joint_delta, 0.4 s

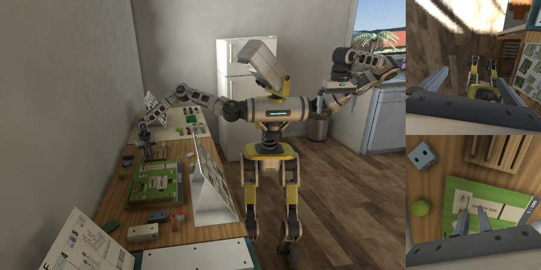R joints 53 121 -108 69 -47 55 73, 5 -718 871, 0 0 -100, -60 80 0, 20. L joints 155 46 -110 111 141 -102 63, 290 182 1223, 0 0 -100, 0 -100 0, 110. Torso joints 403. Base. Camera 1264 -259 1540, -92 -9 -39, -7 100 -5

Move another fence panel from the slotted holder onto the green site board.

R589522364384573530505500 L500499500499500499500500 B500500500
